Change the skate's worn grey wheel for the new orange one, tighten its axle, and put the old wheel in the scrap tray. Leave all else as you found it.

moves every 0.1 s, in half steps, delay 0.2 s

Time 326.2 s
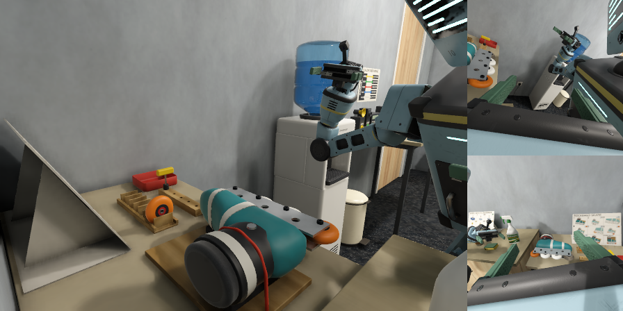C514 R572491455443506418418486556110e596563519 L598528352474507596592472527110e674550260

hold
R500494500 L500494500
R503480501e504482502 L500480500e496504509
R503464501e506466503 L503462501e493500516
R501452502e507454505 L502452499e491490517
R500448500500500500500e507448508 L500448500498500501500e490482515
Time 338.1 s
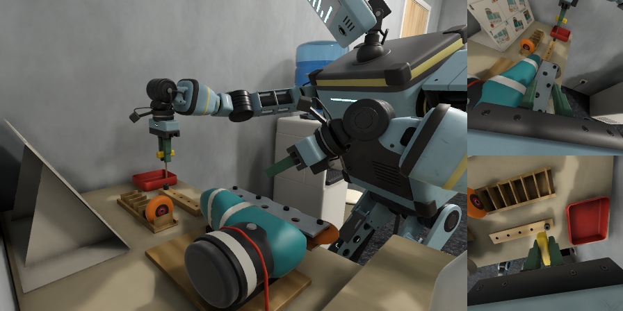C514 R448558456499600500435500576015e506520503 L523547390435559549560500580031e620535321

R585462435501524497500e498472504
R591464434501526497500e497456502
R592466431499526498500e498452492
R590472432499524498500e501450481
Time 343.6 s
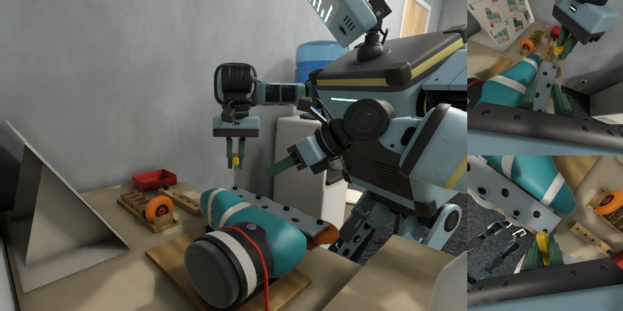C514 R502552415500600500401500489015e509508491 L523547390435559549560500580031e620535321

R498504501501390497500
R498504501501390497500
R500504500502388499500
R500504500500390500500
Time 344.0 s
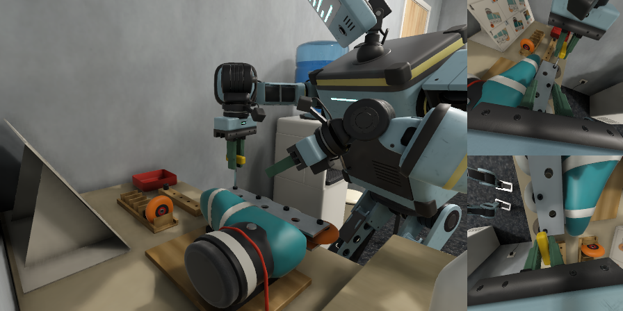C514 R502552415499600499433499426015e508508491 L523547390435559549560500580031e620535321

R499504503500390500500
R498502501499388498500
R498502501502388499500
R500502500502390499500
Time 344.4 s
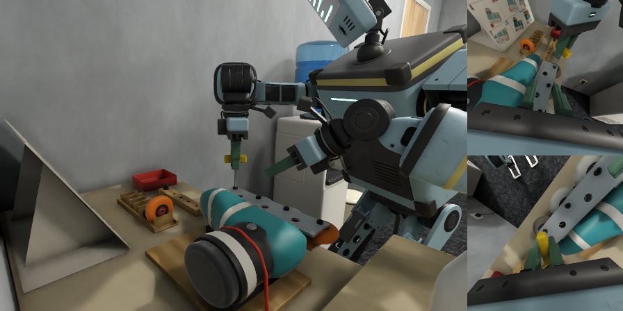C514 R502552415500600499519499402015e508508492 L523547390435559549560500580031e620535321

R500502500500398500500
R500502500500436500500
R498504501500476500500
hold
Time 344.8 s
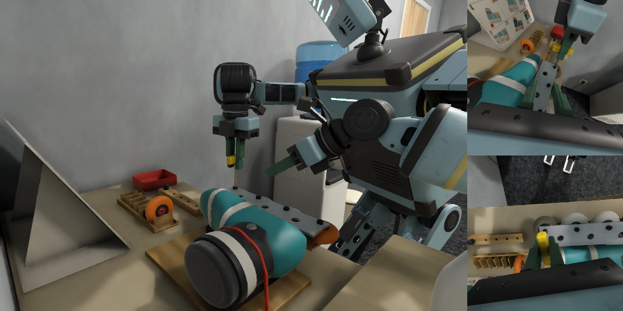C514 R502552415500600500579500439015e509508491 L523547390435559549560500580031e620535321

hold
R498494501501530502500
R498488501501562502500
R500488500501586502500
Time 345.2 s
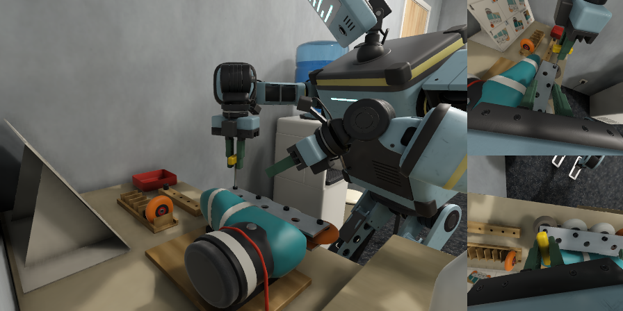C514 R502552415500600500589500455015e509508491 L523547390435559549560500580031e620535321

R500494500500602500500
R500498500500612500500
R500500500500614500500
R500502500500612500500
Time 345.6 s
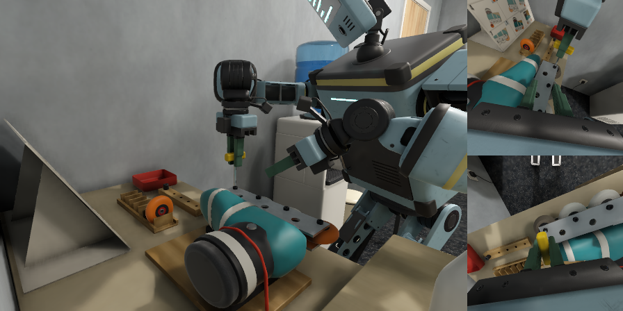C514 R502550415500600500557500418015e509507491 L523547390435559549560500580031e620535321

R501500502500612500500
R501500502500614500500
R500500500501614502500
R500500500503612501500
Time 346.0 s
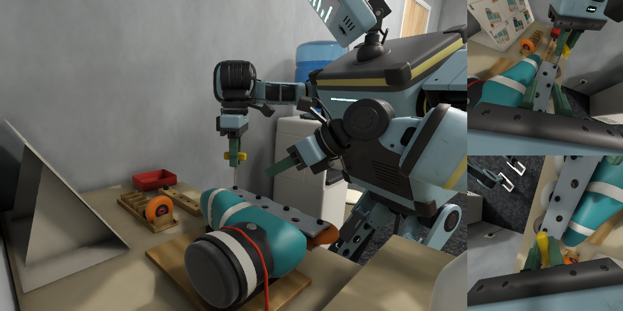C514 R502550415500600500465500406015e509507491 L523547390435559549560500580031e620535321

R500500500500612500500
R500500500500614500500
R500500500500614500500
R502500499501612502500e500494500
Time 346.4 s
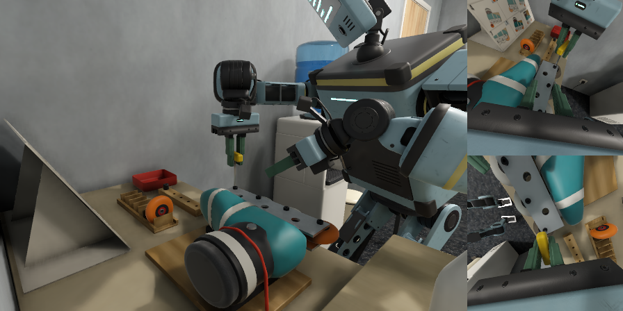C514 R502550416500600500406500465015e509507491 L523547390435559549560500580031e620535321

R502500499501614502500
R500498500501614502500
R500500500500614500500
R500500500500612500500
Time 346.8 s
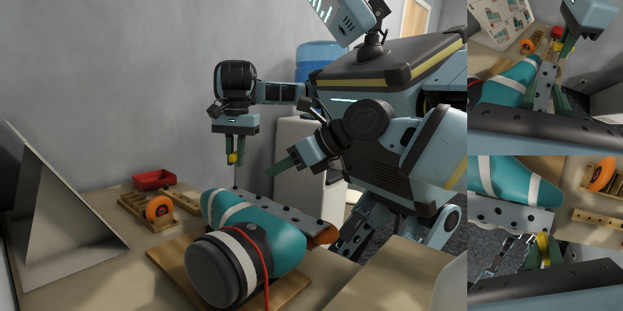C514 R502550415500600500412500547015e509507491 L523547390435559549560500580031e620535321

R500500500500612500500
R500500500501614502500
R500500500503614501500
R500500500502614499500
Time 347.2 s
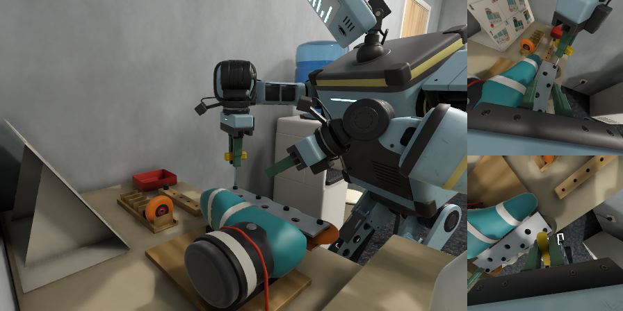C514 R502550415500600500478500597015e509507491 L523547390435559549560500580031e620535321

R499500498500614500500
R499502498501610502500
R500508500501588502500
R500514500500562500500
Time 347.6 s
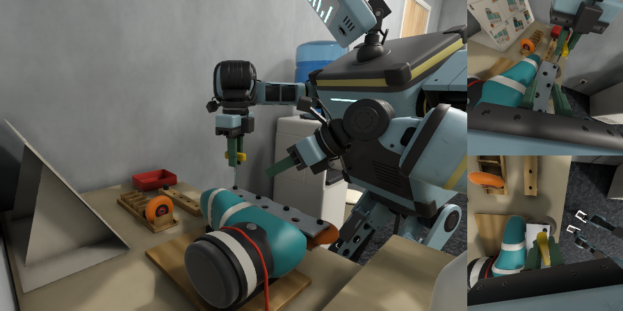C514 R502550415500600500550500586015e509507491 L523547390435559549560500580031e620535321

R500512500500534500500
R500506500500512500500
R500504500500502500500
hold
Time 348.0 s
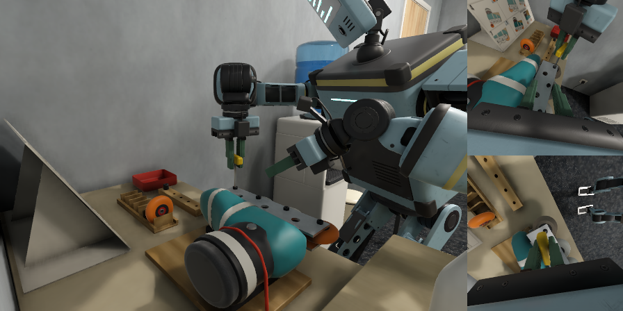C514 R502552415500600500590500544015e509509491 L523547390435559549560500580031e620535321

R500504500500494500500
R500504500500456500500
R500504500500412500500
R500504500499390498500
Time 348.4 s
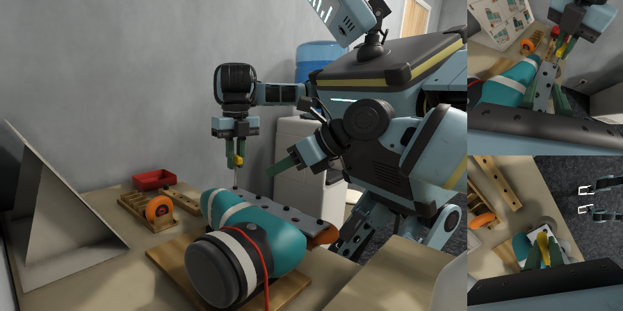C514 R502552415500600500589500546015e509509491 L523547390435559549560500580031e620535321

R500504500499384498500
R500504500500384500500
R500504500500384500500
R500504500500384500500
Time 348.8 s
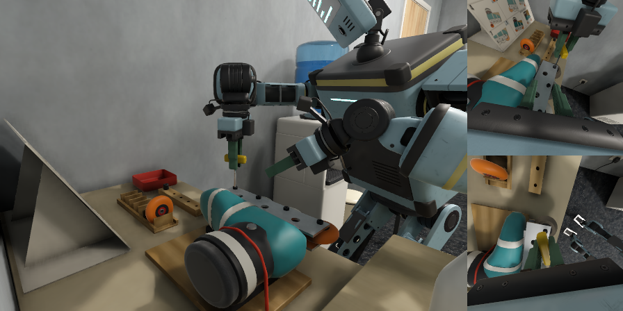C514 R502552415500600500539500592015e509508491 L523547390435559549560500580031e620535321

R501504502499384498500
R499504503499384498500
R498504501499384498500
R500504500500384500500
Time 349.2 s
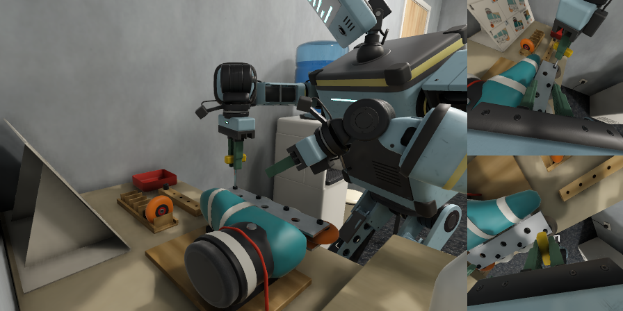C514 R502552415500600500447500585015e509508491 L523547390435559549560500580031e620535321

R500504500500384500500
R498504501500384500500
R498504501499384498500
R498504501500384500500
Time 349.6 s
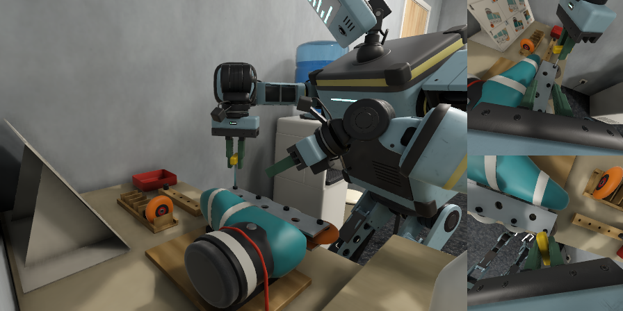C514 R502552415500600500401500515015e509508491 L523547390435559549560500580031e620535321

R498504501500384500500
R498504501500384500500
R498504501499384498500
R498504501500384500500
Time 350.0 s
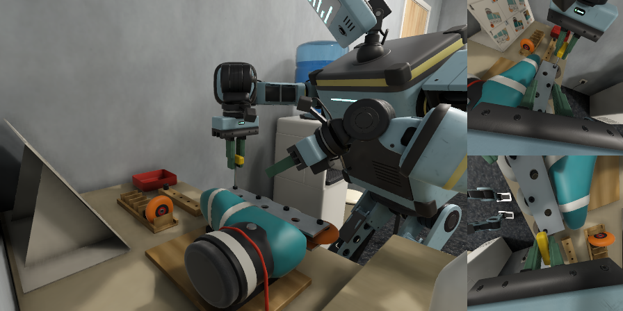C514 R502551415500600500417500444015e509508491 L523547390435559549560500580031e620535321

R498504501500384500500
R498504501500384500500
R498504501500384500500
R498504501500384500500
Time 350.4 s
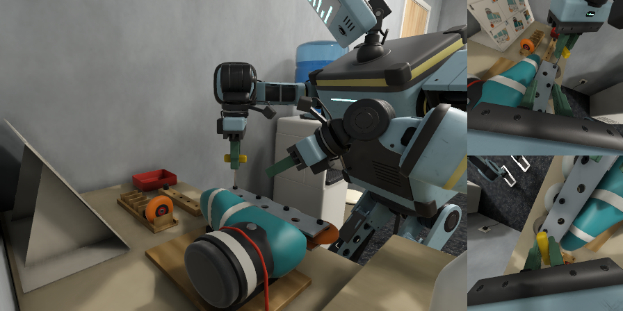C514 R502551415500600500499500400015e508508491 L523547390435559549560500580031e620535321

R498504501500384500500
R497504499500384500500
R497504499502418499500
R498504501500464500500
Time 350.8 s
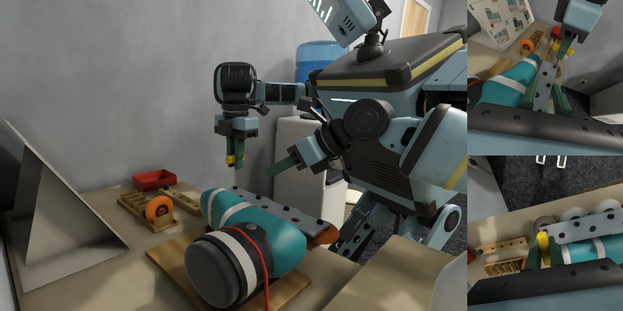C514 R502551415500600499575500433015e508507491 L523547390435559549560500580031e620535321

R500504500500490500500
hold
hold
R498498501501520502500
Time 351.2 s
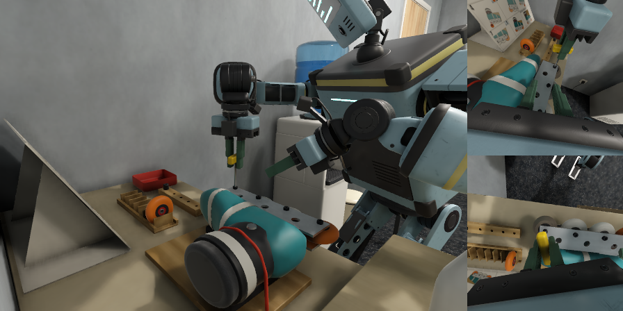C514 R502551415500600500589499455015e509507491 L523547390435559549560500580031e620535321

R498488501501548502500
R498486501500576500500
R500492500500598500500
R500500500501610502500
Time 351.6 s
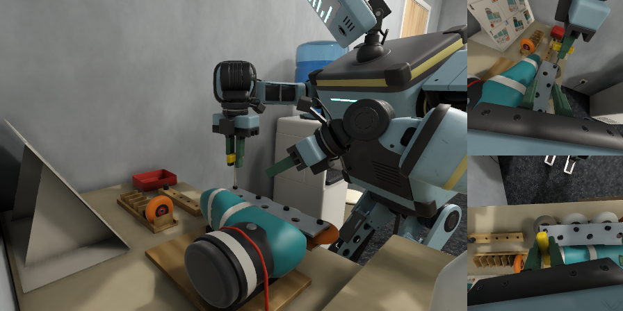C514 R501550415500600500575500434015e509507491 L523547390435559549560500580031e620535321

R500500500501612502500
R501500502500614500500
R501500502500614500500
R500500500500612500500
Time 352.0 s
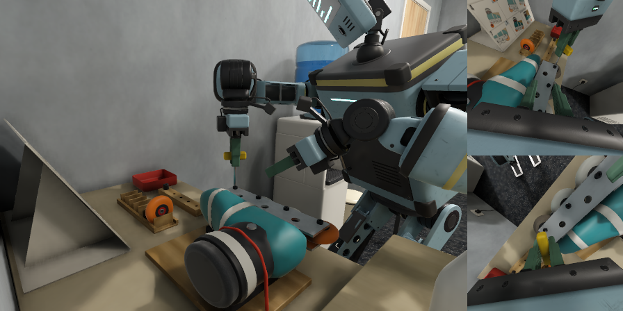C514 R501550415500600500514500401015e509506491 L523547390435559549560500580031e620535321

R500500500500612500500
R502500499501614502500e500492500
R502500499501614502500
R502500499500612500500
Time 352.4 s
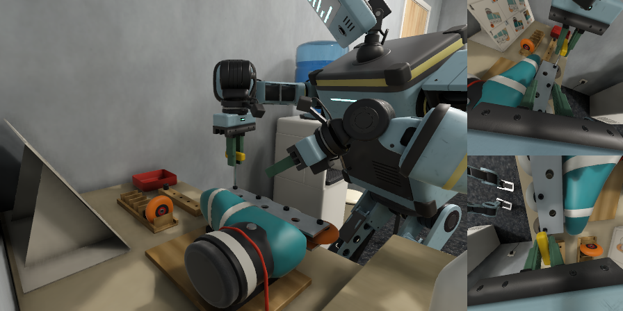C514 R502550416500600500427500432015e509507491 L523547390435559549560500580031e620535321

R500500500500614500500
R500500500500614500500
R500500500501612502500
R500500500501612502500
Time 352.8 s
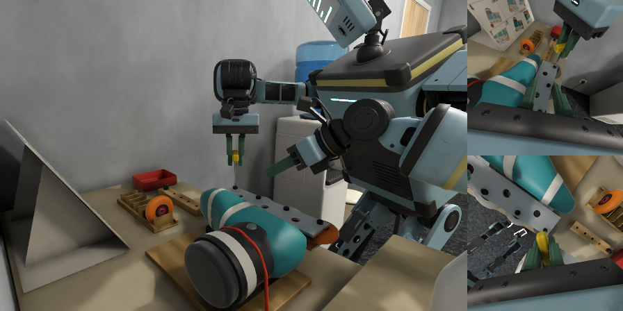C514 R502550415500600500401500511015e509506491 L523547390435559549560500580031e620535321

R500500500501614502500
R500500500500614500500
R500500500500614500500
R500500500500614500500
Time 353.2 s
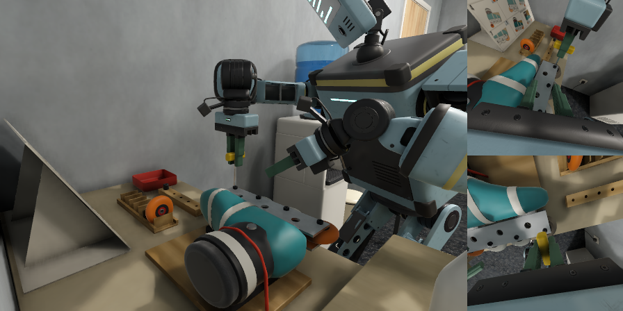C514 R502550415500600500443500582015e509506491 L523547390435559549560500580031e620535321

R499500498500614500500
R499500498502612499500
R500500500503612501500
R500500500501612502500
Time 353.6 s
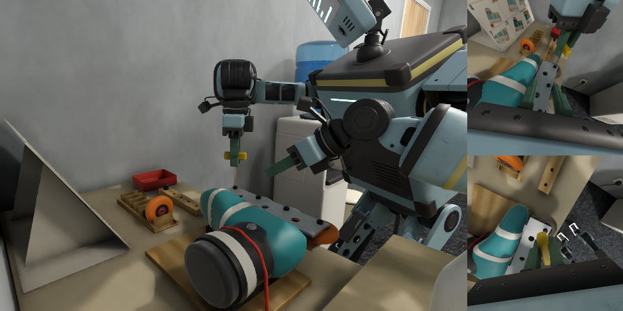C514 R502550415500600500525500597015e509506491 L523547390435559549560500580031e620535321

R500504500501598502500
R500512500500572500500
R500514500500542500500
R500508500500518500500
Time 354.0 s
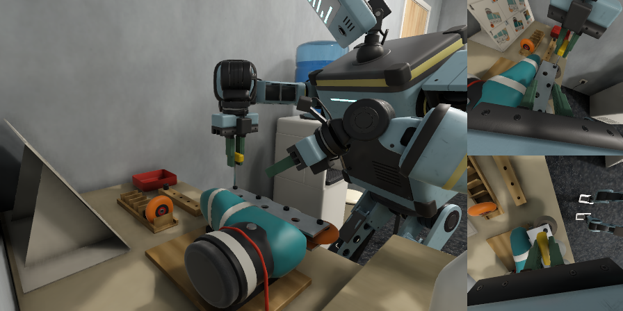C514 R502550415500600500585500553015e509506491 L523547390435559549560500580031e620535321

hold
hold
R500504500500452500500
R500504500499404498500
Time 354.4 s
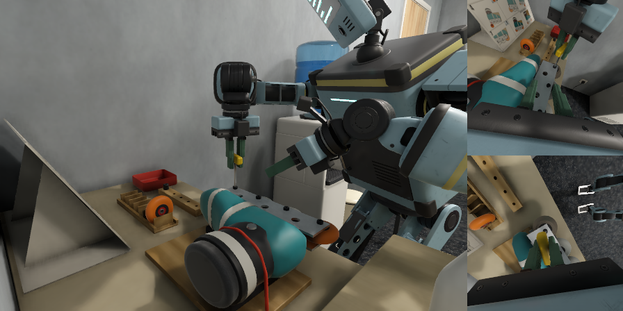C514 R502551415500600500591500541015e509507491 L523547390435559549560500580031e620535321

R500504500499386498500
R500504500500384500500
R500504500500384500500
R500504500500384500500
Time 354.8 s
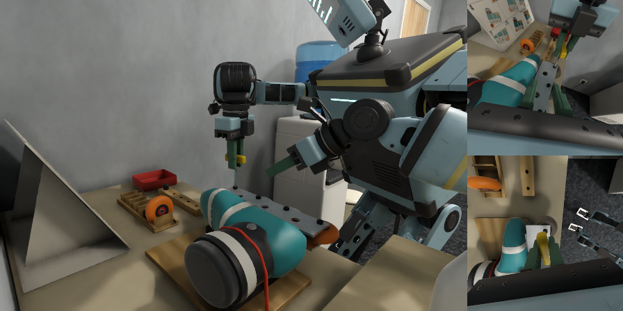C514 R502551415500600500547500588015e509507491 L523547390435559549560500580031e620535321

R500504500499384498500
R501504502499382498500
R501504502499384498500
R501502502500384500500
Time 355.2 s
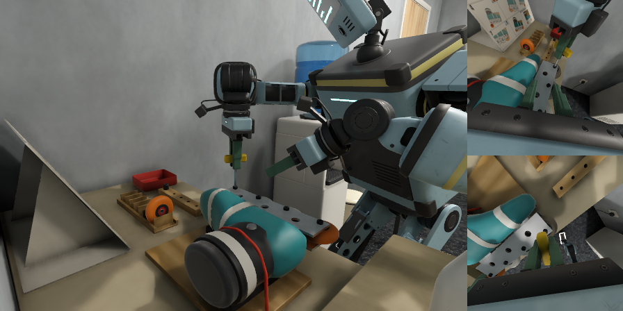C514 R502551415500600500464500593015e509507491 L523547390435559549560500580031e620535321

R500502500500384500500
R498502501499384498500
R498502501499386498500
R499502503500386500500
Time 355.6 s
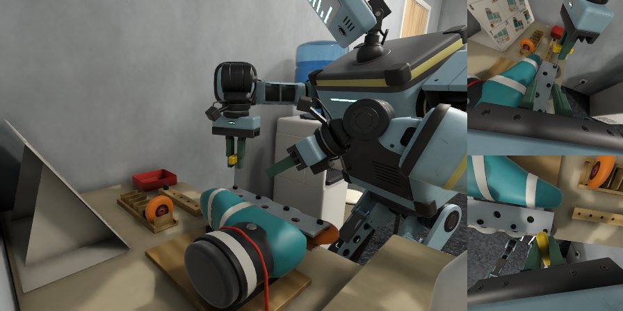C514 R502551415500600500406500533015e508507491 L523547390435559549560500580031e620535321

R498502501500386500500
R498502501500386500500
R498502501500386500500
R498502501500386500500
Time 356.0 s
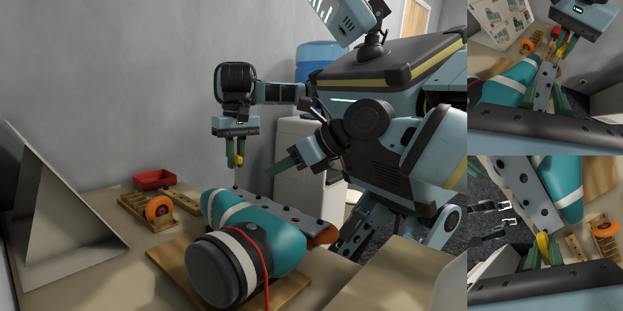C514 R502551415500600500408500460015e508507492 L523547390435559549560500580031e620535321

R498502501502388499500
R498502501500386500500
R498502501500386500500
R498502501500386500500
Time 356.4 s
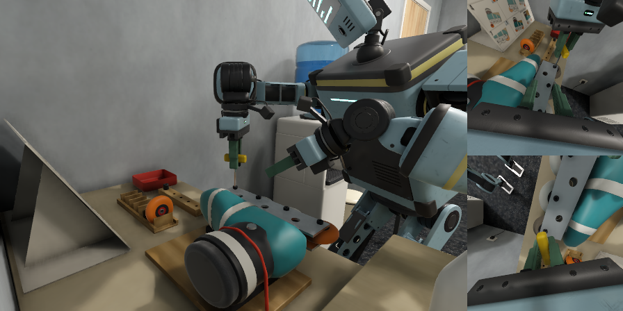C514 R502551415500600500481500402015e508507491 L523547390435559549560500580031e620535321

R497502499500388500500
R497502499500388500500
R497502499500390500500
R498502501500424500500
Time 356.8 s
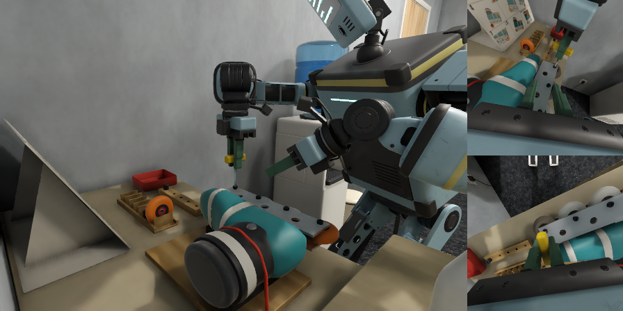C514 R502551415500600500553499415015e508507491 L523547390435559549560500580031e620535321

hold
hold
R498502501501500502500
hold
